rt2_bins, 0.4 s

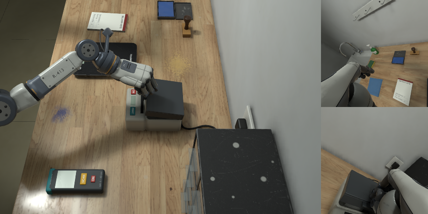R 400 -502 1026, 21 -29 -93, 51 -79 35, 0, tips 21 44 81, 17 49 125, 6 44 75, -10 40 66, -22 39 60. L 523 -54 1311, 0 0 -100, -100 0 0, 96, tips 15 12 123, 21 -106 124, 4 -106 125, -13 -107 122, -28 -104 102. Camera -83 -981 1814, 46 42 -78, 70 -72 3

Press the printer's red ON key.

0 125 131 121 130 129 128 255 128 128 128 128 127 128 128 128 128 128 128 128 128 128 128 128 128 128 128 128 128 0 128 128 128 128 128 128 128 128 128 128 128 128 128 128 128
